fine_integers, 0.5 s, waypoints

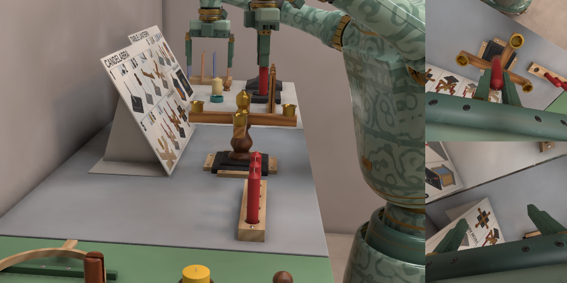R 517 -339 202, 0 0 -100, -94 34 0, 110. L 436 -17 253, -1 1 -100, 3 100 1, 20. Base. Camera 732 1191 432, -14 -95 -29, -99 14 1
51705,-33942,20168,-18012,25696,-30,10974,43639,-1658,25302,-493,-31279,-89,1979,0,0,0

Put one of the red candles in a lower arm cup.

51711,-33947,20163,-18010,25690,-14,10974,45651,-10638,24983,-5852,-30814,66,0,-8,1,0
